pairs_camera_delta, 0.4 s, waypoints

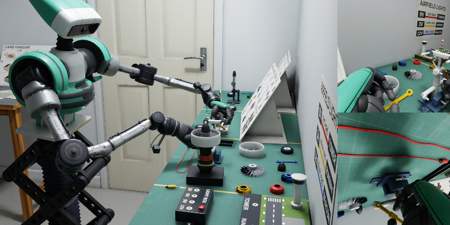R 157 112 1466, 93 9 -36, 27 49 83, 7, tips 18 30 105, 18 60 107, 7 45 64, -10 42 57, -22 41 52. L 209 60 1632, -17 88 -45, -79 15 59, 0, tips 18 -35 106, 19 -55 108, 7 -45 63, -10 -43 56, -22 -42 51. Base. Camera 617, -2 -96 -29

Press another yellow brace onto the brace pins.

R: position x=-9 y=-1 z=+0 rotation rx=+0.7 ry=+1.0 rz=+0.2 grip=+2 thumb thumb_x=+0 thumb_y=-1 thumb_z=+1 index index_x=+0 index_y=+4 index_z=+1 middle middle_x=-1 middle_y=-1 middle_z=+10 ring ring_x=+0 ring_y=-2 ring_z=+7 little little_x=+0 little_y=-1 little_z=+6 | L: position x=-1 y=-3 z=-1 rotation rx=+1.3 ry=+1.4 rz=-1.2 grip=+1 thumb thumb_x=+0 thumb_y=-4 thumb_z=-2 index index_x=+1 index_y=+5 index_z=-3 middle middle_x=+0 middle_y=+0 middle_z=+0 ring ring_x=+0 ring_y=+0 ring_z=+0 little little_x=+0 little_y=+0 little_z=+0 | base forward=+0 left=+0 turn_left=+0.0
